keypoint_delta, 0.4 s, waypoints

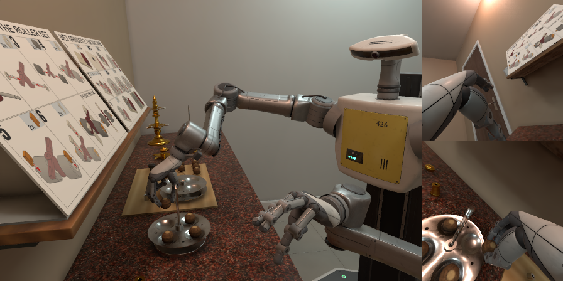R -174 449 891, 0 100 1, -95 1 -32, 26, tips 15 29 134, 25 70 135, 6 71 135, -11 46 60. L 90 321 464, -76 46 -45, 27 87 42, 104, tips 9 10 133, 25 -111 135, 7 -113 136, -11 -44 71. Base. Camera 558, -1 27 96, 100 5 0

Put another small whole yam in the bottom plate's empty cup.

R500530461483501496513500502t500511497i499495499m500494499r500499501 L500500500500500499500499500t500500500i501498499m500500500r500500500 B500500500
